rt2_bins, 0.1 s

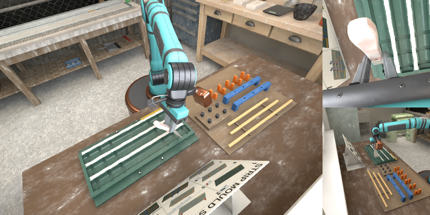R 583 -554 162, -8 -22 -97, -93 36 0, 25. Base. Camera 822 -851 695, -45 50 -74, 80 59 -9

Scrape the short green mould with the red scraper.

0 119 111 128 127 128 128 254 128 128 128
